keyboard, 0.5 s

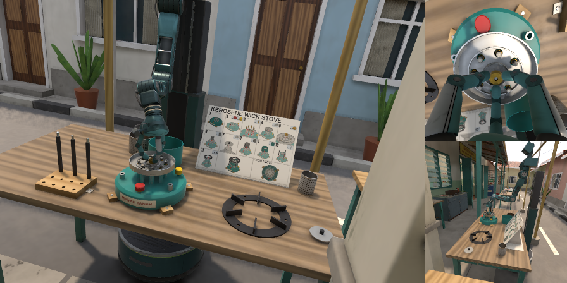R -164 452 940, 0 100 1, -52 -1 85, 25, tips 0 -21 151, 18 10 151, -18 11 152. Base. Camera 595, 4 36 93, 99 -12 0

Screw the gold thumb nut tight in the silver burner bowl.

> f7 q60 thumb 0 1 1 index 0 -1 1 middle 0 0 1
